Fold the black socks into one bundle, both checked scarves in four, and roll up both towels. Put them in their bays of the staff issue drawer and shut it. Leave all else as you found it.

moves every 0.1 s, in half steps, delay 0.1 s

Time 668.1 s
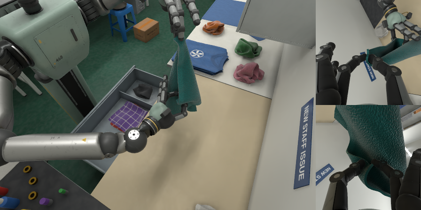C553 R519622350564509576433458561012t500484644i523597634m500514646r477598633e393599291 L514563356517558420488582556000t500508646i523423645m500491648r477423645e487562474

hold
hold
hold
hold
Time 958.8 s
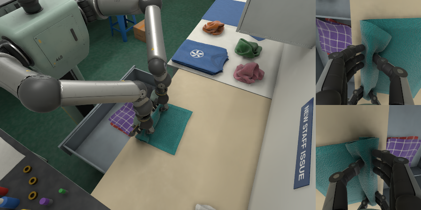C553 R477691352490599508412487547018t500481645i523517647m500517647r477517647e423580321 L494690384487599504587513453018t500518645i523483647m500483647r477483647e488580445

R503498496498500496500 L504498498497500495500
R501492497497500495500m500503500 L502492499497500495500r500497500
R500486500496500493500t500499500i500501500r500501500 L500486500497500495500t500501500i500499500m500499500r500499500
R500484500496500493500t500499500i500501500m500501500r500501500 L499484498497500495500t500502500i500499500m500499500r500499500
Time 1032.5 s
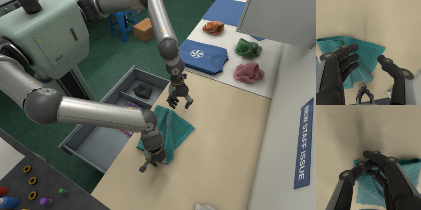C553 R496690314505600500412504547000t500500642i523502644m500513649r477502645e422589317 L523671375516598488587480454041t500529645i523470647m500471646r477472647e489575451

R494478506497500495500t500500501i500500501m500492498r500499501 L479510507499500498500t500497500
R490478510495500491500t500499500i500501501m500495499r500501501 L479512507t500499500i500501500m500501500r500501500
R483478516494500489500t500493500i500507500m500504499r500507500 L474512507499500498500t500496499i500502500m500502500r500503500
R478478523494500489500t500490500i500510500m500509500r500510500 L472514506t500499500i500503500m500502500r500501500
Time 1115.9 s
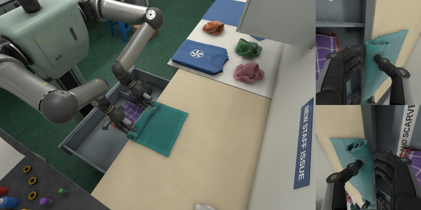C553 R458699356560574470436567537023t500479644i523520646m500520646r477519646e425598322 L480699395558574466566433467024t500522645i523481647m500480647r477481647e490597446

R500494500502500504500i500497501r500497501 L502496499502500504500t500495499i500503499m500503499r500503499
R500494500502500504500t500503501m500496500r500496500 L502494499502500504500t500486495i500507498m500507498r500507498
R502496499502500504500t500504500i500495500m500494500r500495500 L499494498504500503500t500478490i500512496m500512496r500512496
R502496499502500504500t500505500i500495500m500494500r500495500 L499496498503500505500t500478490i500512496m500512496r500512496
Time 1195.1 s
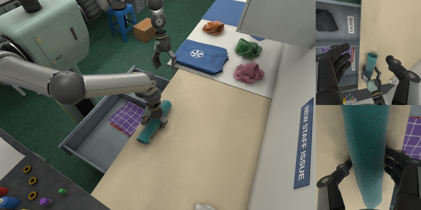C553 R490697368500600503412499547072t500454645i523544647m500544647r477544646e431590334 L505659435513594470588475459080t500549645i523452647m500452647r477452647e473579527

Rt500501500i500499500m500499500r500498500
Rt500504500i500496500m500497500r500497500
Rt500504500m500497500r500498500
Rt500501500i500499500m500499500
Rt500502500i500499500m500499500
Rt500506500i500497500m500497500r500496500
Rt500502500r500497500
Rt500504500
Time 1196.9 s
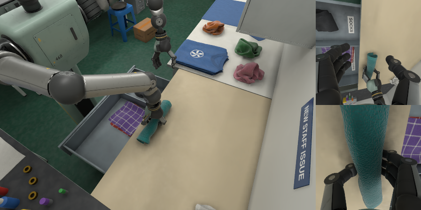C553 R490697368500600503412499547032t500478642i523527645m500527645r477527645e431590334 L505659435513594470588475459080t500549645i523452647m500452647r477452647e473579527

Rt500506499i500494499m500494499r500494499
Ri500495500m500495500r500495500
R499500498i500496500m500495500r500495500
Rt500504500
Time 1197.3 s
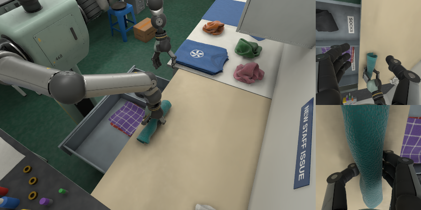C553 R490697368499600503412498547023t500482642i523522645m500523646r477522645e431590334 L505659435513594470588475459080t500549645i523452647m500452647r477452647e473579527

Rt500503500
R497500499t500501501r500498500
Rt500500501m500497500
Rt500499501i500499500m500498500r500499500
hold
Rt500499500
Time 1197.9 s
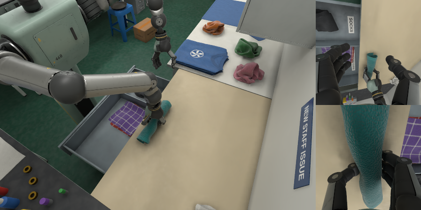C553 R491697368499600503412498547024t500480644i523521646m500522647r477520646e431590334 L505659435513594470588475459080t500549645i523452647m500452647r477452647e473579527

hold
R497492499t500499500i500500501r500500501
R497480499m500499500
R497472499499500498500
R497470499498500496500 L497496499
R497470499
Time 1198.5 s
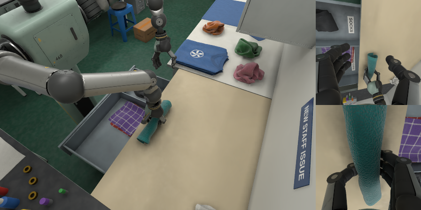C553 R491694368500600503412498547025t500479644i523521647m500521647r477521647e431588333 L505659435513594470588475459080t500549645i523452647m500452647r477452647e473579527

R497470499
R495472498501498497500
R495472498t500500501
R492472498500496500500
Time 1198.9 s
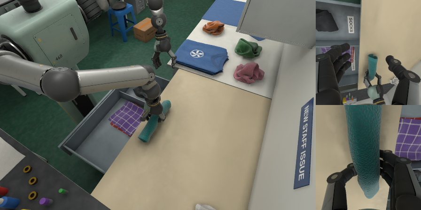C553 R490688368502600502412500547025t500479644i523521647m500521647r477521647e430584331 L505658435513594470588475459080t500549645i523452647m500452647r477452647e473579527

R492472498
R492470498500496500500m500499500
R488472499500496500500
R487472498500496500500i500499500r500499500
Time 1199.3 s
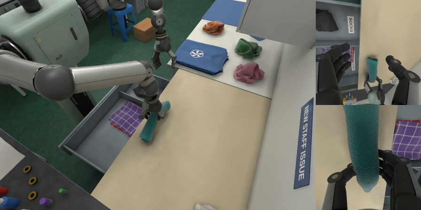C553 R489682367502600502411500545025t500478645i523521647m500521647r477521647e428580330 L505658435513594470588475459080t500549645i523452647m500452647r477452647e473579527

R486474496t500501500
R489482497500498500500m500499500
R493492499
Rm500498500
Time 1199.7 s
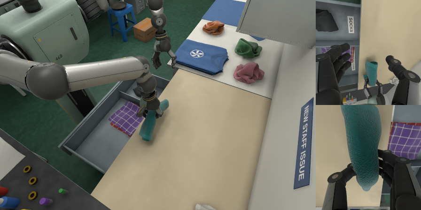C553 R487677367502600502410501543025t500479645i523521647m500521647r477520647e427577328 L505658435513594470588475459080t500549645i523452647m500452647r477452647e473579527

Rt500502499r500499499
Ri500499499
hold
Rt500501500
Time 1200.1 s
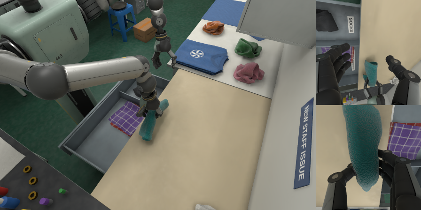C553 R487677367501600502410500543023t500479645i523520647m500520647r477519647e427577328 L505658435513594470588475459080t500549645i523452647m500452647r477452647e473579527

R496498497
hold
hold
hold
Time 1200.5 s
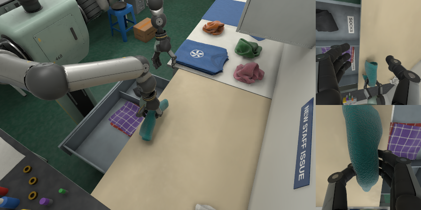C553 R487677366501600502410500543023t500479645i523520646m500520647r477519646e427577328 L505658435513594470588475459080t500549645i523452647m500452647r477452647e473579527

hold
hold
hold
hold
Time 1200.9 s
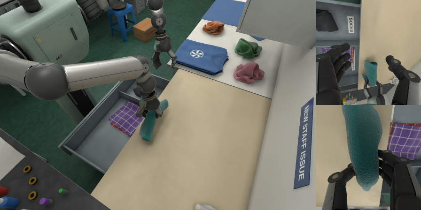C553 R487677366502600502410500543023t500479645i523520646m500520647r477519646e427577328 L505658435513594470588475459080t500549645i523452647m500452647r477452647e473579527

hold
hold
hold
hold
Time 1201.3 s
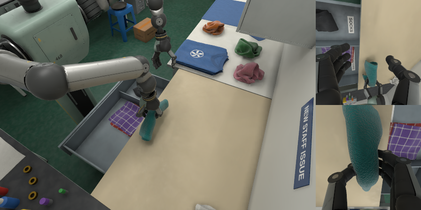C553 R487677366502600502410500543023t500479645i523520646m500520647r477519646e427577328 L505658435513594470588475459080t500549645i523452647m500452647r477452647e473579527

hold
hold
hold
hold
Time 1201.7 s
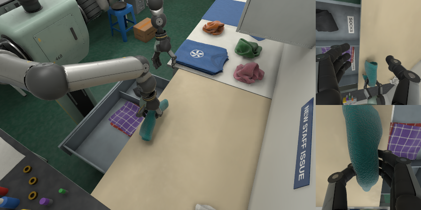C553 R487677366502600502410500543023t500479645i523520646m500520647r477519646e427577328 L505658435513594470588475459080t500549645i523452647m500452647r477452647e473579527

hold
hold
R484488495500492500500e496486497
R470480491498484501500
R465478489497480499500
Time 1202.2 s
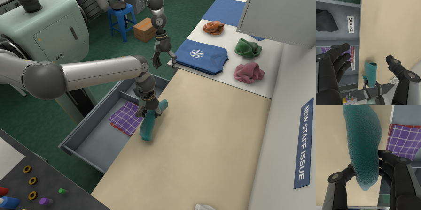C553 R485675366501600502408500539023t500479645i523520646m500520647r477519646e426575327 L505658435513594470588475459080t500549645i523452647m500452647r477452647e473579527

R463480490498480501500
R463482490498480501500
R464486492498480501500
R464488492498480501500
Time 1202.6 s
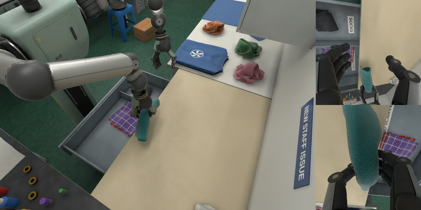C553 R478672364501600501403501525023t500479645i523520646m500520647r477519646e422570323 L505658435513594470588475459080t500549645i523452647m500452647r477452647e473579527

R461490491498480501500
R460494492500478500500
R460498492500476500500
R458500493500476500500
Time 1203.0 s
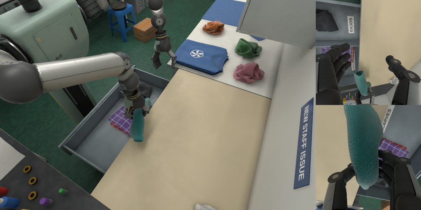C553 R470671362500600500400500509023t500479645i523520646m500520647r477519646e418567318 L505658435513594470588475459080t500549645i523452647m500452647r477452647e473579527

R456498494500476500500
R456498494500476500500
R456498494500476500500e481486485
R456498494500476500500
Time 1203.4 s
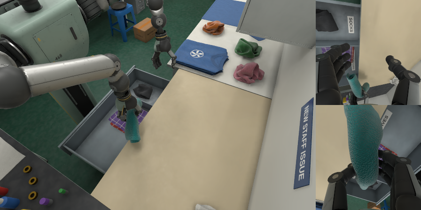C553 R460671361500600500400500490023t500479645i523520646m500520647r477519646e413565314 L505658435513594470588475459080t500549645i523452647m500452647r477452647e473579527

R456498494500476500500
R454498495500476500500
R454498495500476500500
R454500495498474501500
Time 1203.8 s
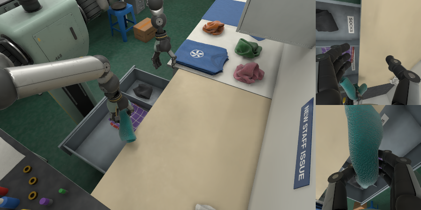C553 R451671360500600500404501473023t500480645i523520646m500520647r477519646e408563310 L505658435513594470588475459080t500549645i523452647m500452647r477452647e473579527

R457500496498476501500
R457498496500476500500
R457498496500476500500
R456502494500474500500
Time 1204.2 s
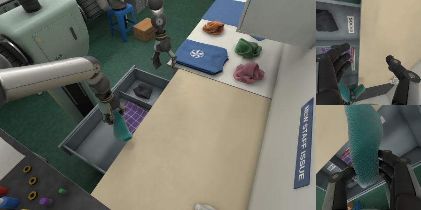C553 R442671359500600500411500455023t500480645i523520646m500520647r477519646e404562307 L505658435513594470588475459080t500549645i523452647m500452647r477452647e473579527

R456504494500472500500
R454508495500472500500
R452512496500472500500e485500490
R452516496500472500500
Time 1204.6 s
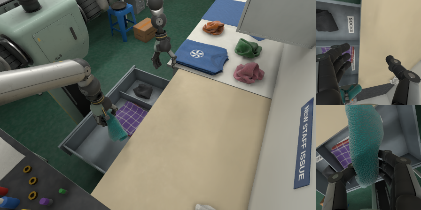C553 R432672358500600500422500438023t500480645i523520646m500520647r477519646e400562303 L505658435513594470588475459080t500549645i523452647m500452647r477452647e473579527

R456518494500474500500
R460520494498474501500
R465524494498472501500
R473524496500472500500
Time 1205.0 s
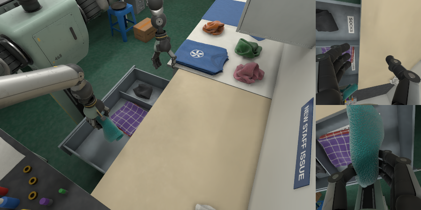C553 R424677356500600500436500423023t500480645i523520646m500520647r477519646e398563301 L505658435513594470588475459080t500549645i523452647m500452647r477452647e473579527

R480524497500476500500
R487526498499484498500e504530491
R490530498500492500500e505546488
R494534497500496500500e503546489
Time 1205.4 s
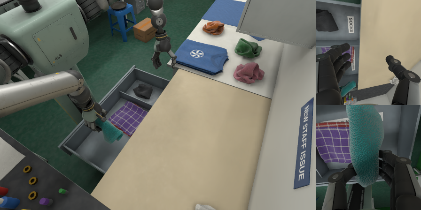C553 R420683356500600500449500414023t500480645i523520646m500520647r477519646e398568299 L505658435513594470588475459080t500549645i523452647m500452647r477452647e473579527

R495538496e509538495 Le499494498
R495542498499498498500
R496544500
R495550498500496500500e506552494
